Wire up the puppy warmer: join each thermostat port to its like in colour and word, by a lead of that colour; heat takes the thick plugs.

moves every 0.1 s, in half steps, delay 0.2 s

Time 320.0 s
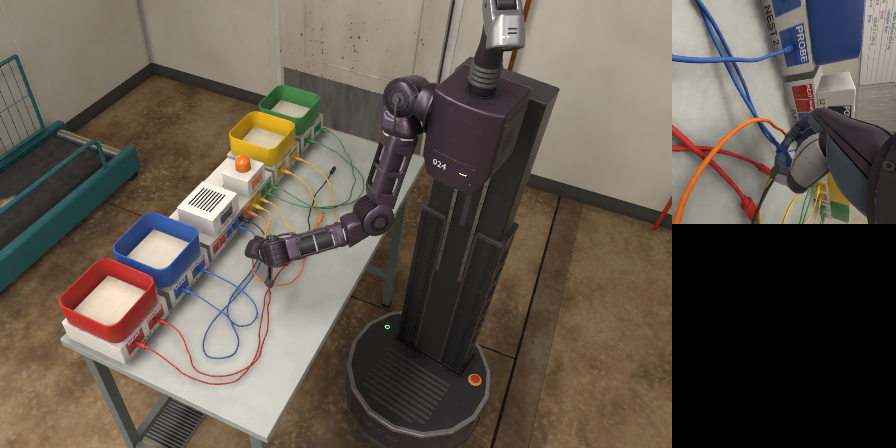C545 R458805527521583552406503534003t515528591i515550592m505538553r491536547l481536543e534758524

R487484521495444491500t502517490i504484489e521514565
R487488521497444492500e511508574
R487492521499444493500e500504584
R487496521498442490500
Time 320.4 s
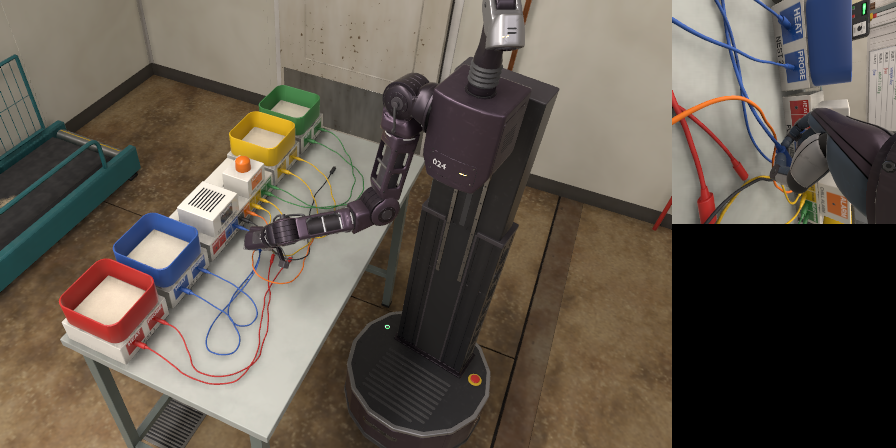C545 R455801531506584554400509498003t515528591i515549592m505538553r491536547l481536543e537761538

R489498521498444490500
R489500521499444491500e481488598
R489504521501444492500e472478603
R487508521501442492500e465468607
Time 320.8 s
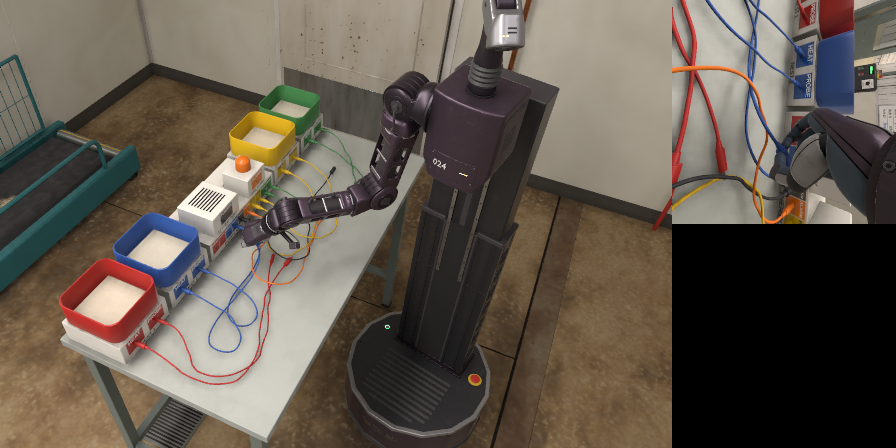C545 R452800536490585553409514460003t516528591i515549592m505538553r491536547l481536543e535760556

R487510521502444490500
R489514521502446490500
R486516523501450492500
R481522520502458494500
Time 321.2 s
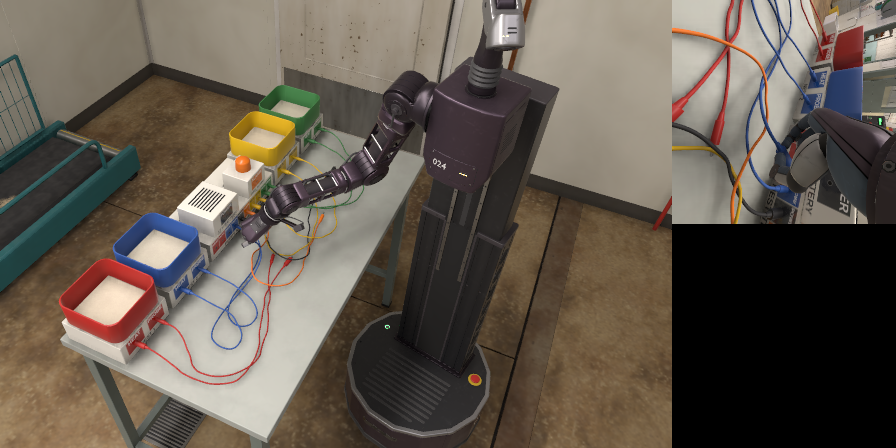C545 R449802540475585547432520429003t516528591i515549592m505538553r491536547l481536543e528754574

R475524520502466494500
R472526516502478496500
R472524515501486498500
R479520509
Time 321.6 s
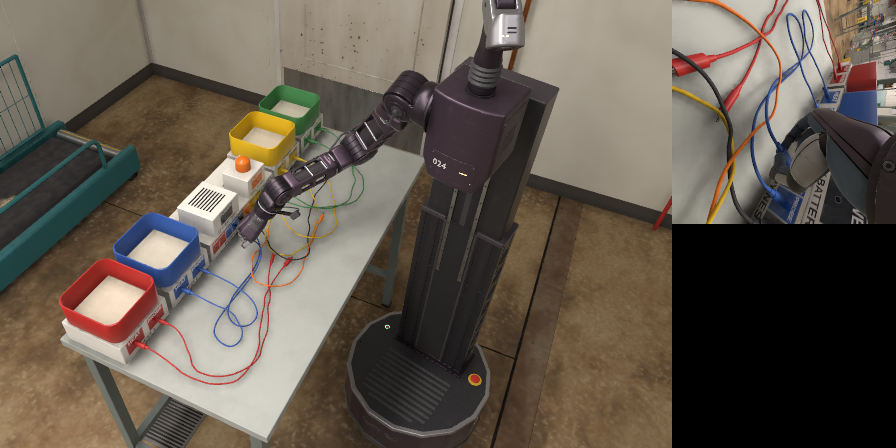C545 R444806544467585541455524414003t516528591i515549592m505538553r491536547l481536543e520747582

R487512505500496500500
R495506502
hold
hold
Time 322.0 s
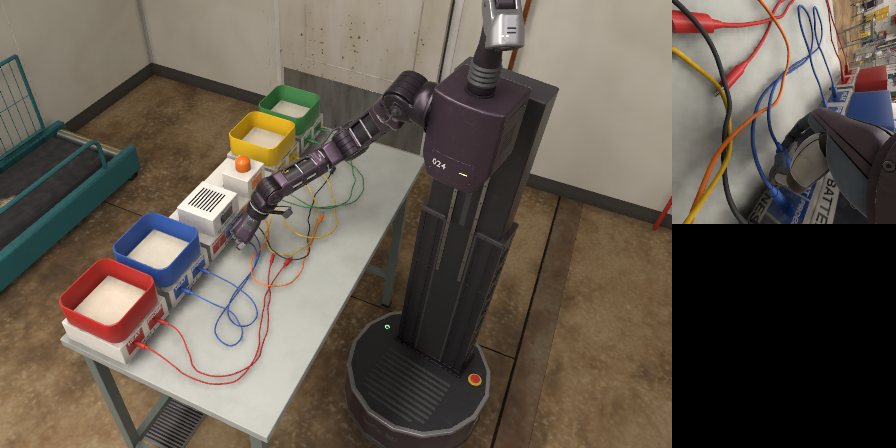C545 R440810546465585539459524412003t516528591i515549592m505538553r491536547l481536543e517745582

hold
hold
hold
R502500496
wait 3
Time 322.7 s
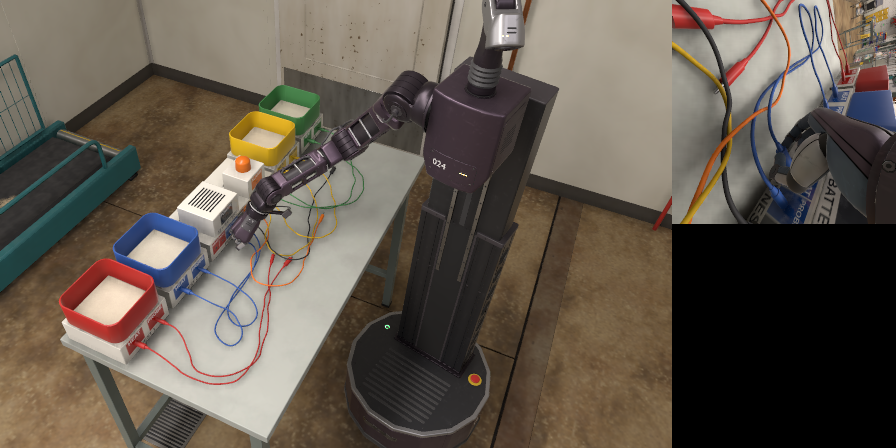C545 R440810546465585539460524412003t516528591i515549592m505538553r491536547l481536543e517746581

R495492502498502495500
R489488506496504490500
R484488507
R487496505
R490498504
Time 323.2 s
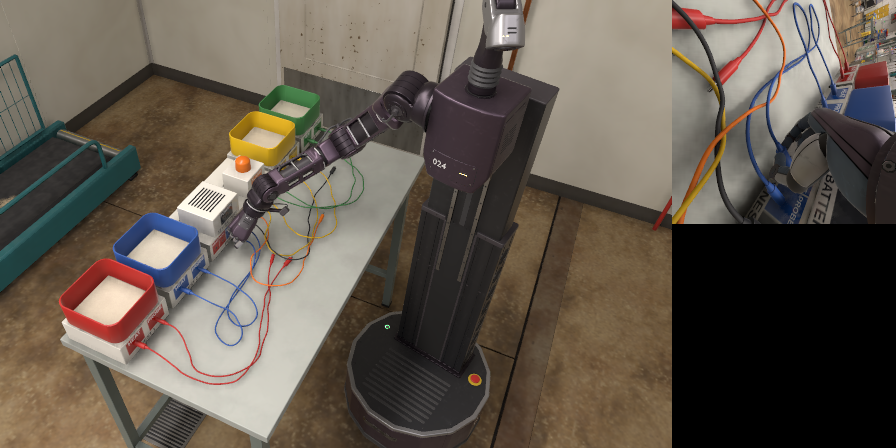C545 R438809547470587538459524412003t516528591i515549592m505538553r491536547l481536543e514744582

R492498503500500500500
R493498501
R493498501
R495498502
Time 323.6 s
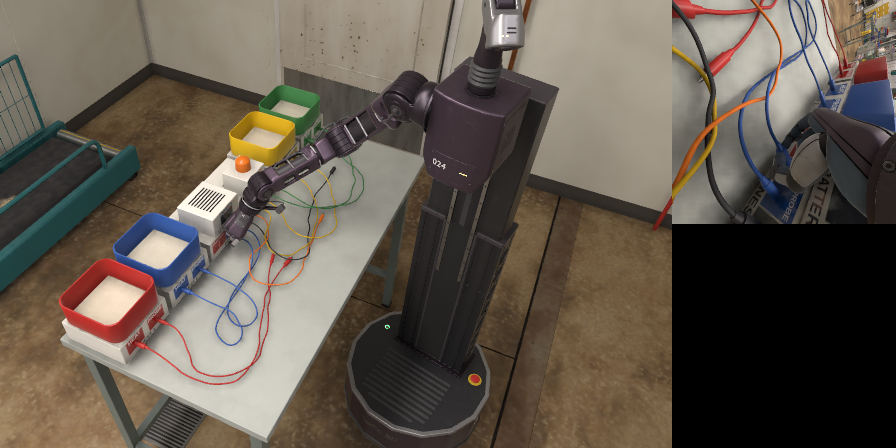C545 R436809547470588538459524412003t516528591i515549592m505538553r491536547l481536543e512743582

hold
hold
R498498504501500503500t500519488i504482488
R500498506502500505500
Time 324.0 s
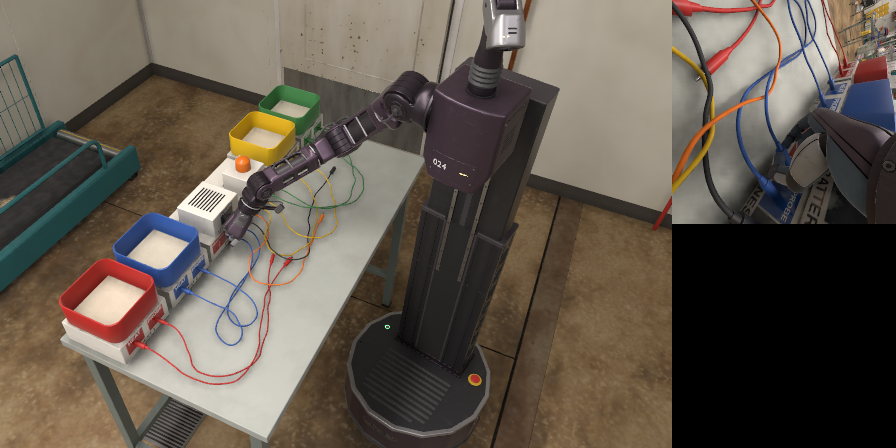C545 R436809547470588538459524412003t517528591i515549592m505538553r491536547l481536543e512743581

R497498507t500520487
R494498508
R492498508
R491496507
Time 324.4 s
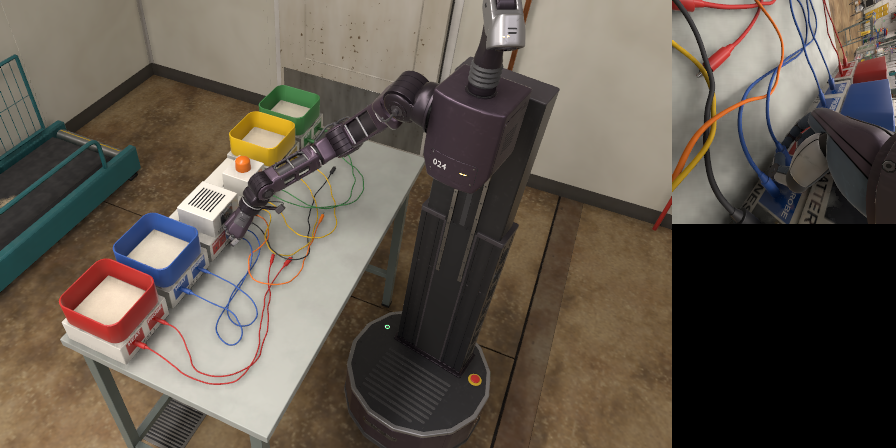C545 R436809548469587538459524412003t517528590i515550592m505538553r491536547l481536543e512743582

R491498507
hold
hold
hold
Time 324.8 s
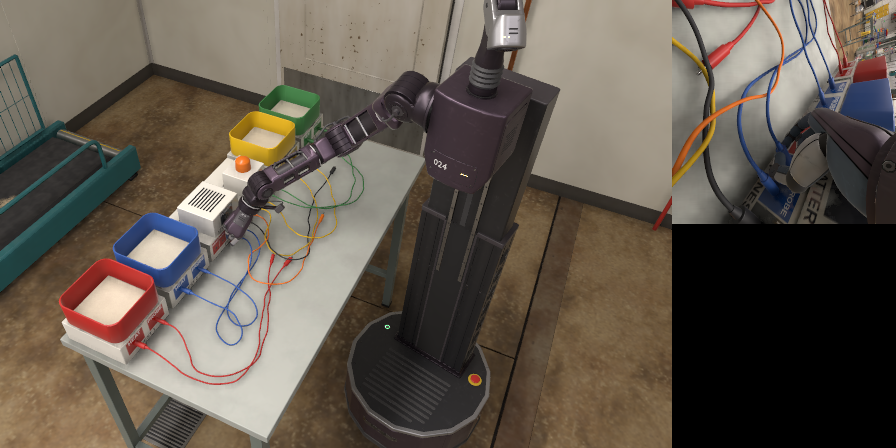C545 R435809548468587539459524412003t517529590i515550592m505538553r491536547l482536543e512743582

hold
R493498506500500500500t500519488i504481486
R496498505t499511494i502488493
R500498500t500501500i500499500
R503498499t500498500i500502500
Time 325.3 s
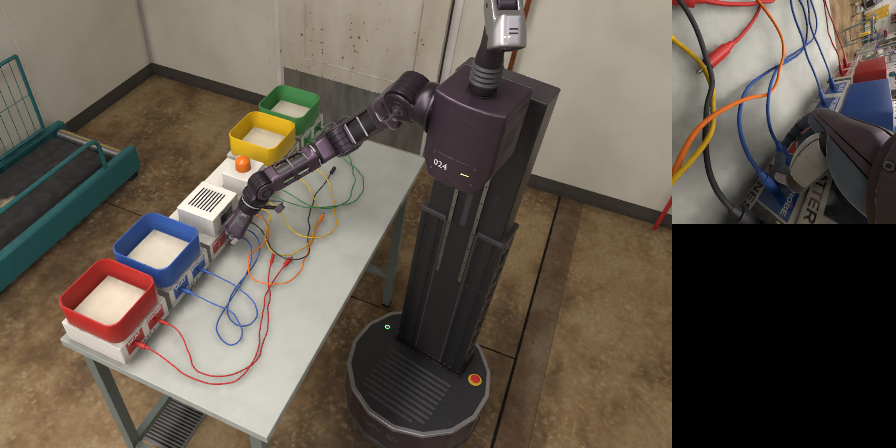C545 R435809549468587539460524412003t517529590i516550592m505538553r492536547l482536543e512743582

Rt500496500i499504500
R505500498t500495500i500505499
R509500495498502495500i500503500
R513502490496504490500t500498500
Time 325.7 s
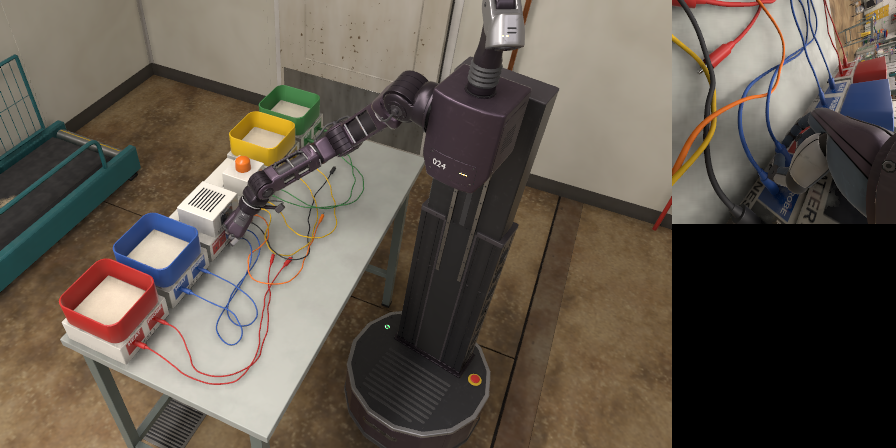C545 R436809549468586539459524412008t516525590i515554592m505538553r491536547l482536543e513743582

R514500488495504487500t499500500i499501500m500499504r500500501l501499503
R511502489496502490500m500499506r500498505l501498504
Rt498500500m500499507r500499504l500499503
Rm500500505l501498503
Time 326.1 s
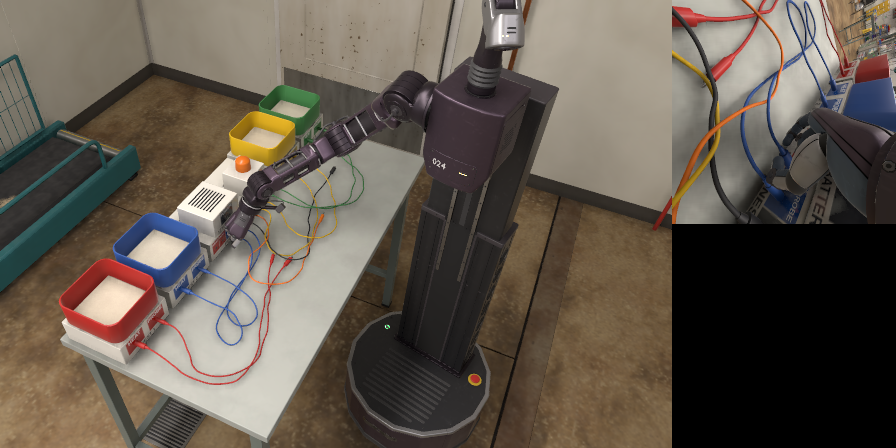C545 R438809547475590537459525412010t516523590i515555592m505536556r492535549l482534545e512743582

Rt499500500m500500503r500499503l500499503
Rm500500502
Rt500505500i501495500r500500503l500500502
R501498498500502500500r500500502
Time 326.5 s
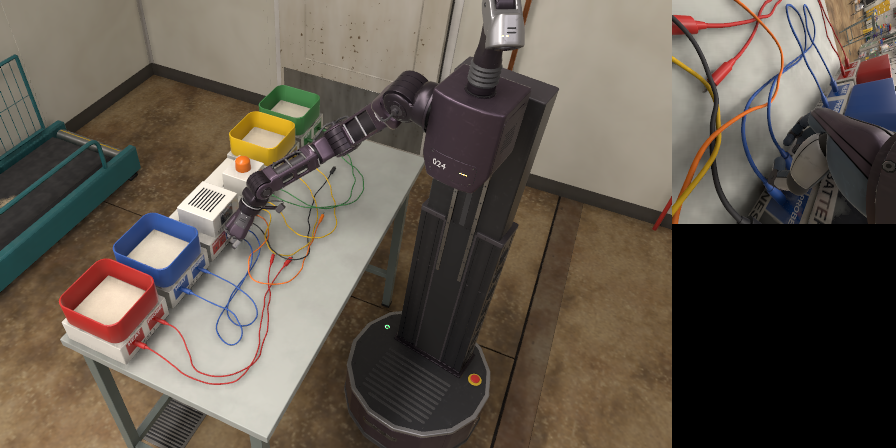C545 R438809547476590536460525412010t514523590i514556592m505536561r492534553l482533549e512743582

R499498497i501495500
Ri500495500
R499500497i500495500
R501500498t500501500i501495500
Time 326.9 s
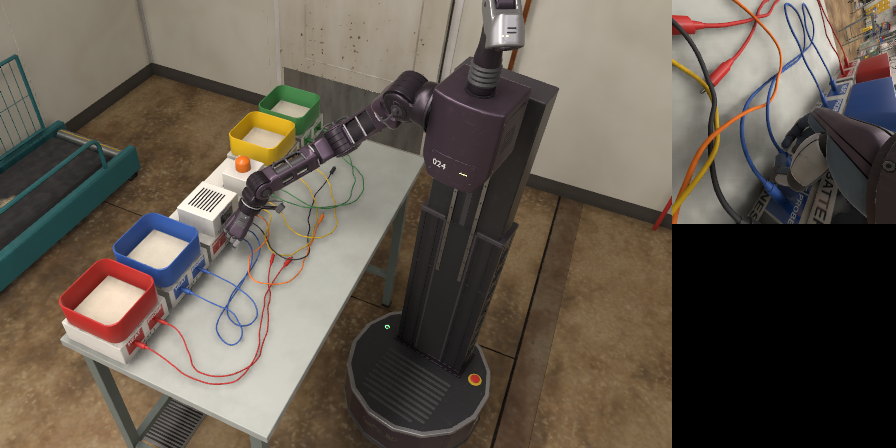C545 R438809546476590536459525412002t515528590i515549592m505536562r492534555l482533550e511743581

R501500498497500501500t500503500i501495499
R499498502t500504500i501496499
R497498507500500500500t500501499i500498499
R491498511t500507496i501493496m500500499r500500499l500500499
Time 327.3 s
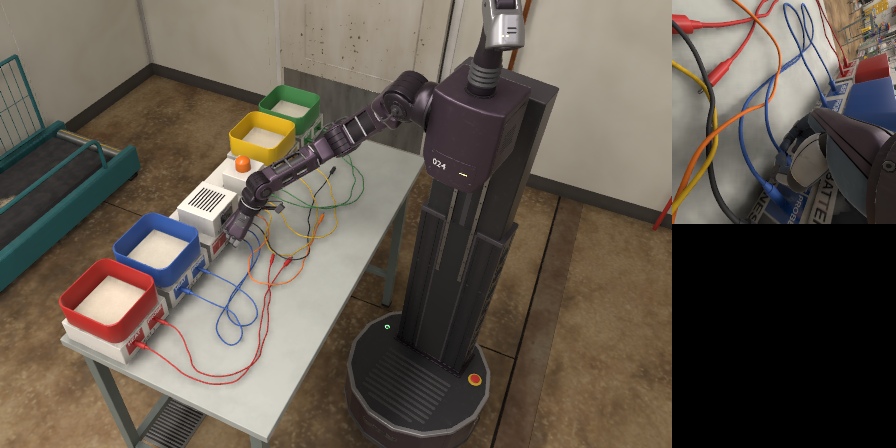C545 R438809546476590535459523412000t515529591i516545592m505536562r492534555l482533550e512743581

R483498515t500512493i502488492m500500497r500500497l501500498
R474496515t501514492i503486491
R466496519m500500497r500500498l501500498
R472496516m500500497r500500498l500500498
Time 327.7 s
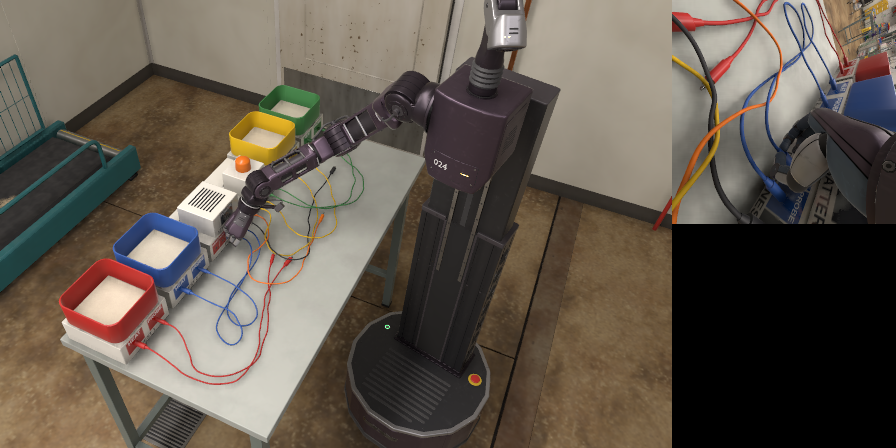C545 R437809548476590536459524412000t516529591i516545592m505536560r492534553l483533548e510742581

Rr500500498l500500498
R482498512m500500497r500500498
R491498507
R492498508m500500497r500500498l500501498
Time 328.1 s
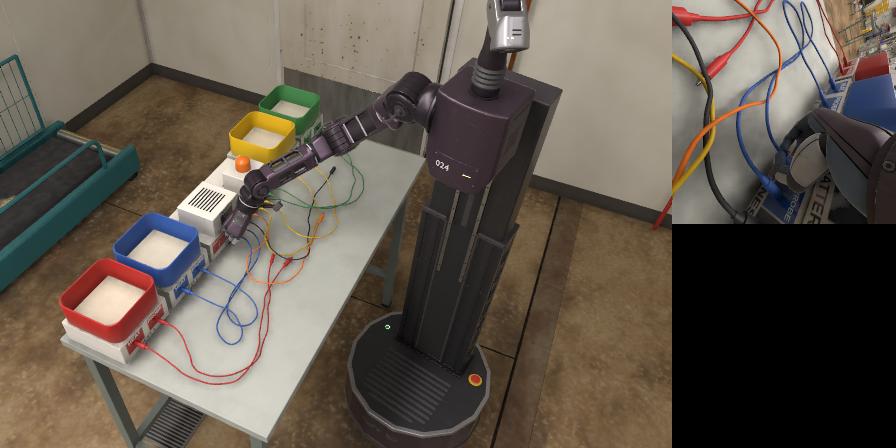C545 R436809548476590536460524412000t516529590i516545591m505536556r492533551l483533546e509741581

hold
hold
R496498505m500501499
R499498502t500510495i502491495m500501501r500501501l500500501
Rt499502498i500501499m500500505r500500503l500500503
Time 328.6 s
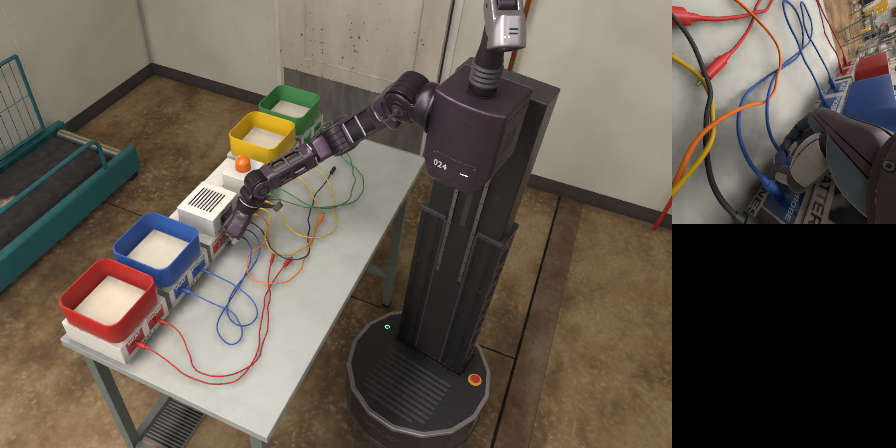C545 R436809548476590536459524412000t516530590i516545591m506536553r492533549l483534544e510742582

R501498503t499495500i499509500m500500508r499500506l500499505
R502498501t499494500i499511500
R501500498t499493501i499510501m500500504l500500504
R502500496t499497500i499504500l500500503
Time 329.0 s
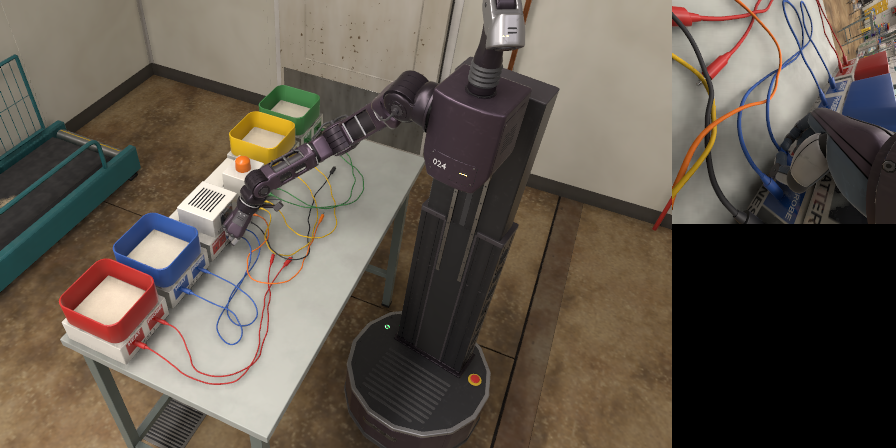C545 R437809548476590536459524412003t515528590i515550591m506537559r492533553l483533547e511742582

R502500494t500499500r500500501l499500503
Ri500499500
hold
R503498499l500500499
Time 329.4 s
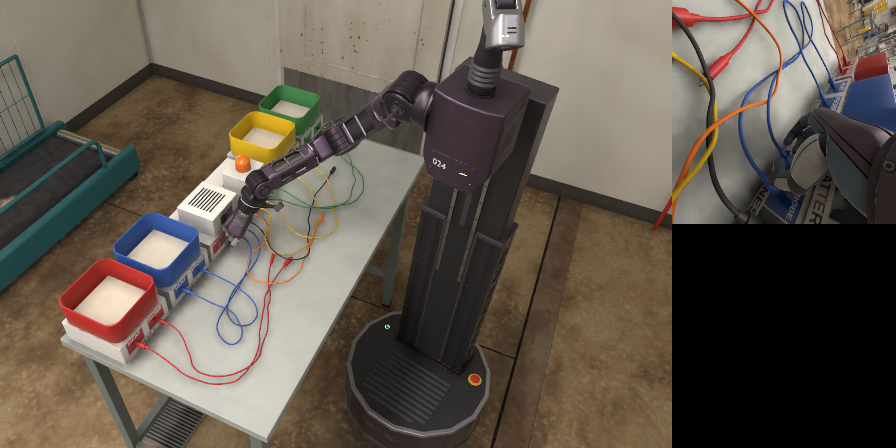C545 R437809547476590536459524412011t514523590i514556591m506536562r491533555l482533551e511742582

hold
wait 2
R505492498t500498500i500502500
R509482495
R517470490499506502500
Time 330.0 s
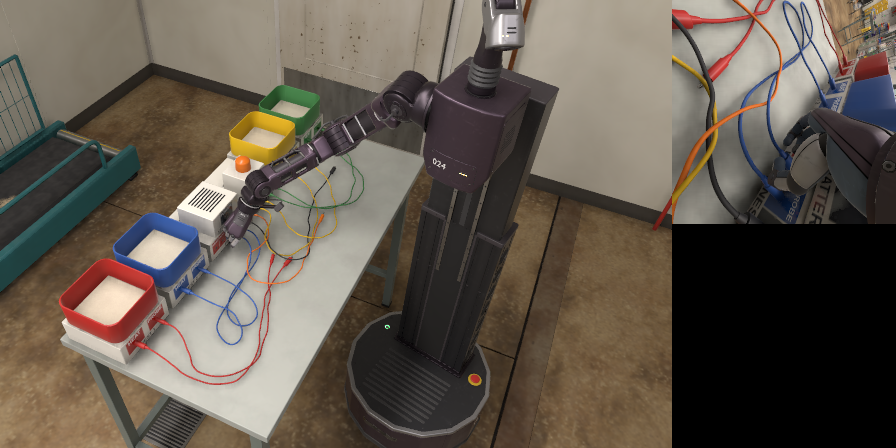C545 R437809547476590536459524412011t515523590i514556592m506536562r491533555l482533550e511742582

R525464487498514504500
R532462481498528506500
R533464477498540510500e552540478
R534470475497552512500
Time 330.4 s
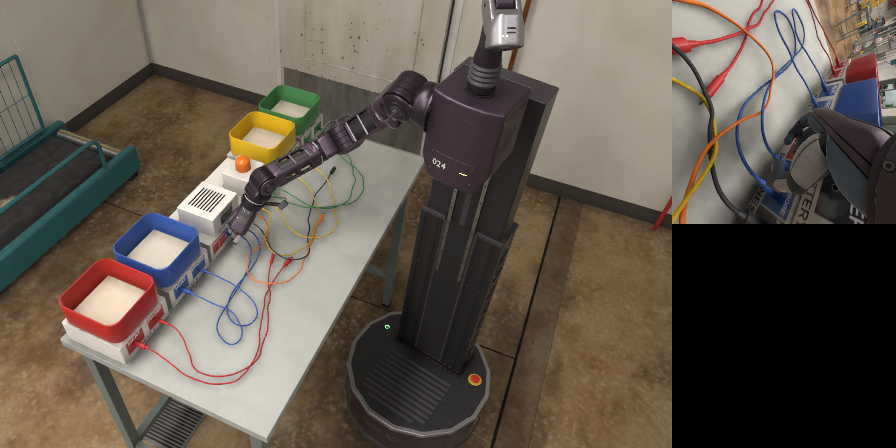C545 R442801545478590538447522418013t515521590i514557592m506536562r491533555l482533550e516743584

R537478474498556514500
R537484474500558515500
R537492474502558516500
R536500476503558514500
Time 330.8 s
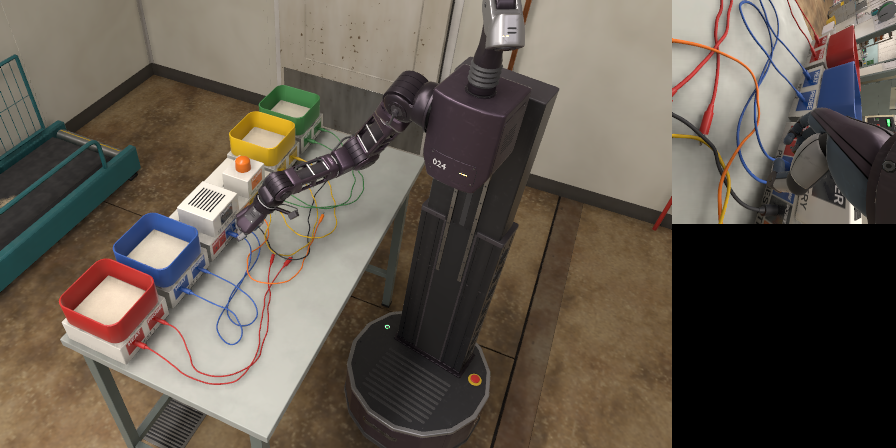C545 R449798541484589543422515439013t515521590i514557592m506536562r491533555l482533550e528753574

R534508475505558513500
R534520475507558514500
R537532474508556512500
R536544476508554512500
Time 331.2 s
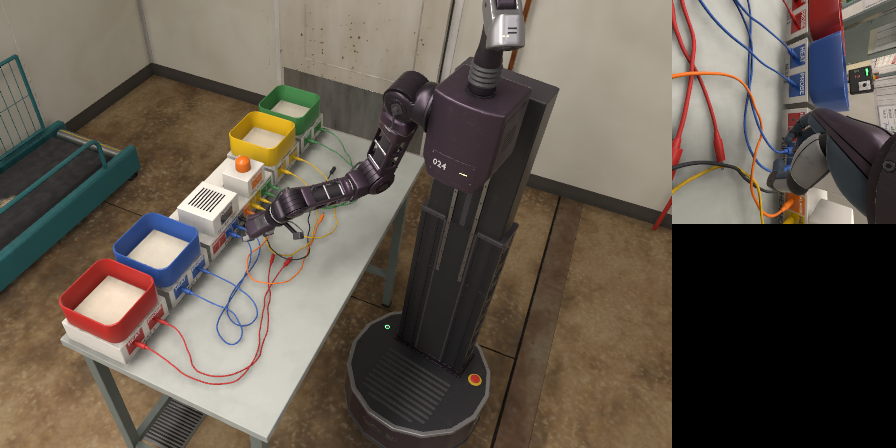C545 R456799536494587549403508475013t515521590i514557592m506536562r491533555l482533550e537760558

R531548478509548510500
R524540484508536508500
R515526489505524504500
R509512495
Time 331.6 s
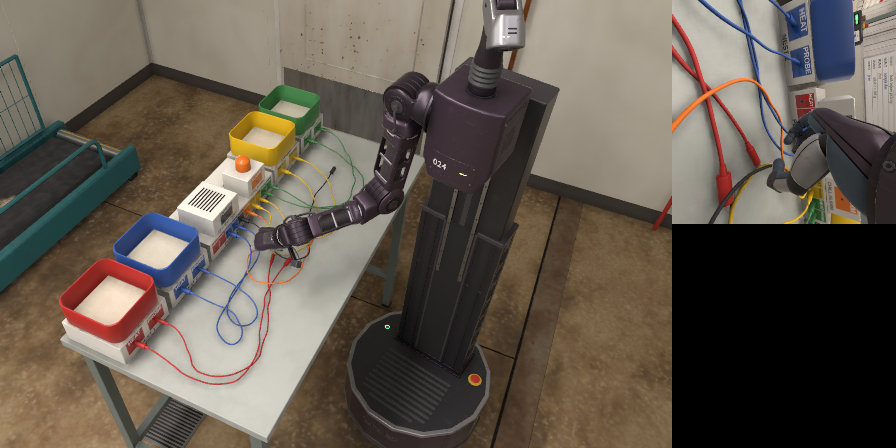C545 R462807532505584553400501507013t515521590i514557592m506536562r491533555l482533550e540762543

R503502497502504501500
R503500499
hold
hold
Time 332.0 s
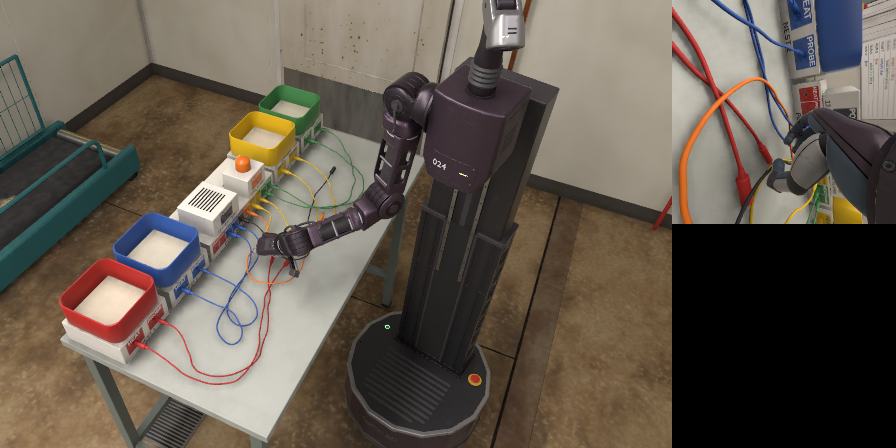C545 R463809532507584554401500513013t515521590i514557592m506536562r491533555l482533550e540762541

R500512500500498500500t500502500i500498500
R498524499t500506498i501494498m500500499r500501499l501500498
R498532499500498500500t500502499i500498499m499500500r500501500l501500499
R499530497499498502500t500507498i501494498m500500499r500501498l501500498
R501522498t500499500i500499500m500500501r500500501l500500501
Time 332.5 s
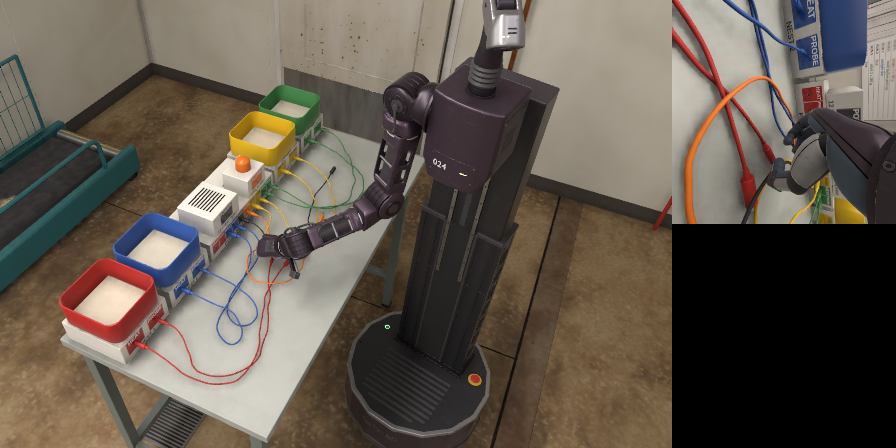C545 R463812532507584554401501512008t515525589i515554591m506536561r491534555l482533549e539761541

R501514498t500504499i501494498m500500499r500500499l500500499
Rt500497502i499503502m500500501r500500501l500500501
Rt500498502
hold
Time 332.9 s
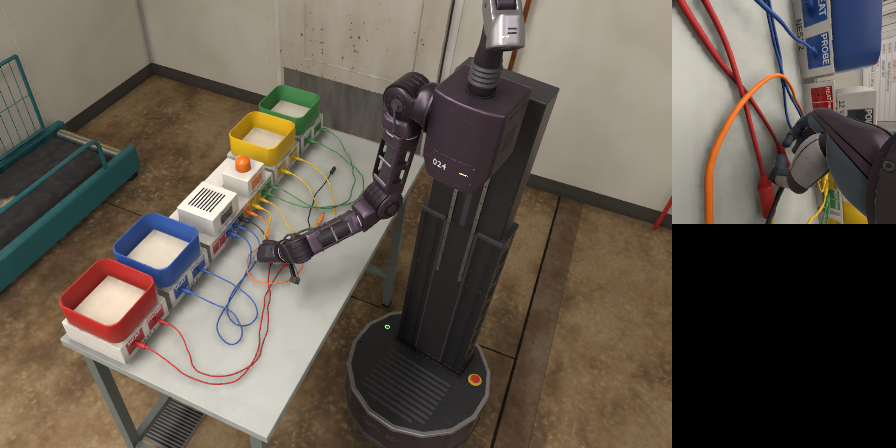C545 R462816532506584554401500511003t515527589i516550589m505536561r492534554l482533549e539761540

Rt500498501i499503501
Rt500498501
hold
R502502501t500504501i500496501
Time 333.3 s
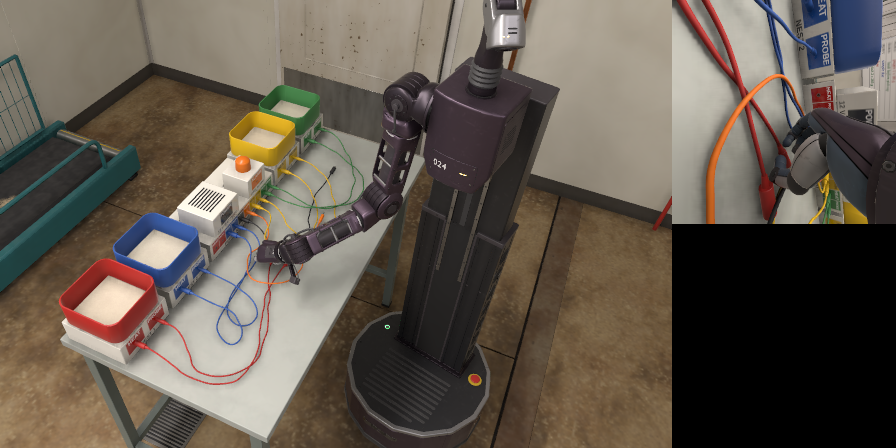C545 R462816531506584554401500511007t514526590i515554591m505536562r492534555l482533550e539761540

R502504501t500504500
Ri501495500
Rt501503500i501495500
R504506500i501495500
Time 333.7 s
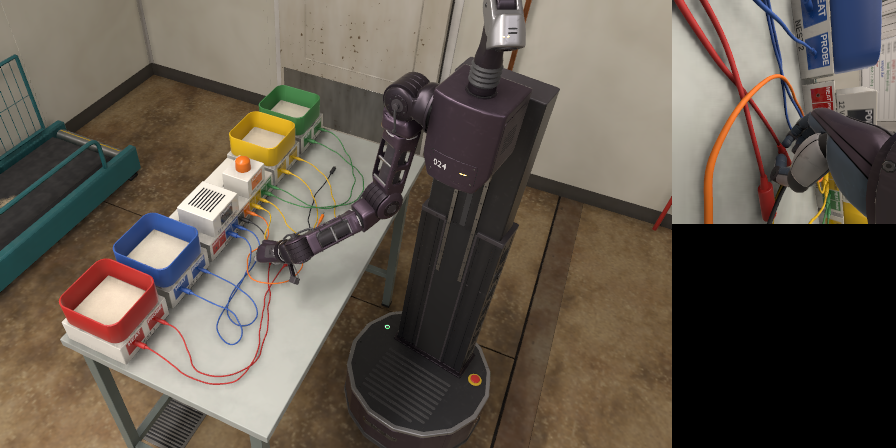C545 R462816532505584554401499511002t514529590i515551591m505536562r492534555l482533550e539761540

Rt501498500i499500500
Rt501502498i501497498m500500499r500500499l500500499
Rt501507496i501492496m500500497r500500497l500500498
Rt502510495i502490495l501500498
